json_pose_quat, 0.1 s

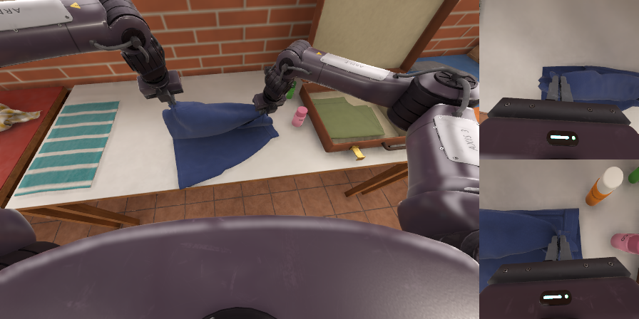R 631 -123 109, 36 9 -93, 24 -97 0, 4. L 586 219 215, 36 9 -93, 24 -97 0, 3. Base. Camera 123 -3 610, 48 -2 -88, -4 -100 0
{"right": {"position": [0.631, -0.123, 0.109], "rotation": [0.023, -0.974, -0.121, -0.189], "gripper": 0.004}, "left": {"position": [0.586, 0.219, 0.215], "rotation": [0.025, -0.975, -0.120, -0.186], "gripper": 0.003}, "base": [0.000, 0.000, 0.000]}

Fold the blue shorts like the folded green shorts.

{"right": {"position": [0.641, -0.109, 0.109], "rotation": [0.023, -0.974, -0.121, -0.190], "gripper": 0.000}, "left": {"position": [0.596, 0.233, 0.215], "rotation": [0.025, -0.975, -0.119, -0.187], "gripper": 0.000}, "base": [-0.009, -0.012, 0.000]}
